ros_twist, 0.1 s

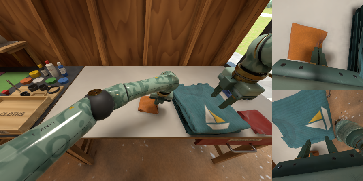R 439 -336 1014, 10 1 -100, -100 0 -10, 48. L 558 -126 855, 24 6 -97, -17 -98 -10, 3. Base. Head 0 43. Camera 179 0 1307, 73 0 -68, 0 -100 0

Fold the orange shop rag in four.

right_twist: {linear: {x: 0.000, y: 0.000, z: 0.000}, angular: {x: 0.00, y: 0.00, z: 0.00}}
right_gripper: {position: 0.048}
left_twist: {linear: {x: 0.000, y: -0.011, z: -0.029}, angular: {x: 0.00, y: 0.00, z: 0.00}}
left_gripper: {position: 0.005}
cmd_vel: {linear: {x: 0.000, y: 0.000}, angular: {z: 0.00}}
head: {pan: 0.00, tilt: 0.00}
